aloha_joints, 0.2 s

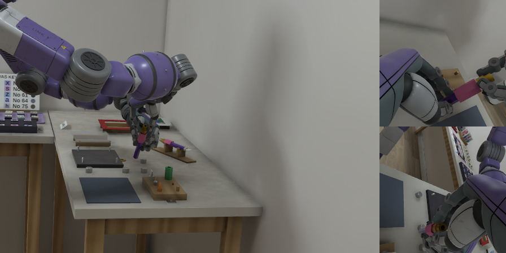R joints 72 15 -57 62 99 -89 -117, 479 18 168, 16 38 -91, -83 54 8, 10, tips 15 32 124, 24 58 125, 6 58 125, -10 40 64. L joints 40 31 -34 78 91 -54 18, 478 61 110, -34 -82 -45, -93 23 28, 7, tips 15 -35 123, 25 -57 125, 7 -58 125, -10 -42 56. Torso joints 514. Base. Camera 217 -1682 528, 22 96 -20, 97 -21 8
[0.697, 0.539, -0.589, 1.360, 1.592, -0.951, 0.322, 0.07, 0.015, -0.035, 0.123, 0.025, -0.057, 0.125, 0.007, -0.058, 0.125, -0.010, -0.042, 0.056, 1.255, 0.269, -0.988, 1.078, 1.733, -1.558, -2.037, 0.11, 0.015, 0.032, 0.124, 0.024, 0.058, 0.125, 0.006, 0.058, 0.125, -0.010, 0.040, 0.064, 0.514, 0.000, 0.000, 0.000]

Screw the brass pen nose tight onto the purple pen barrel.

[0.697, 0.540, -0.588, 1.361, 1.592, -0.951, 0.322, 0.00, 0.023, -0.079, 0.095, 0.018, -0.032, 0.112, 0.004, -0.033, 0.110, -0.010, -0.042, 0.056, 1.208, 0.319, -0.962, 1.144, 1.759, -1.405, -1.584, 0.00, 0.016, 0.038, 0.122, 0.024, 0.055, 0.124, 0.006, 0.055, 0.124, -0.010, 0.040, 0.061, 0.514, 0.000, 0.000, 0.000]
